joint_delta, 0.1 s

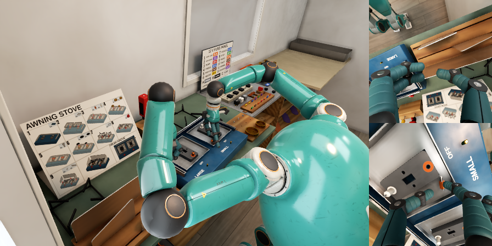R joints 131 41 -85 98 -76 83 102, 464 24 91, 1 0 -100, -96 29 -1, 54, tips 0 -2 139, 12 33 150, -12 104 128. L joints 144 120 -83 125 -62 109 115, 330 391 224, 0 0 -100, 25 97 0, 20, tips 0 19 129, 12 -18 131, -12 -18 131. Torso joints 347. Base. Camera -137 725 752, 62 -56 -55, -64 -76 5

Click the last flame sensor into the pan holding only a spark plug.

R505500502502502504506499t500500500i500497500m500501499 L500500500500500500500501t500500500i500500500m500500500 B500500500
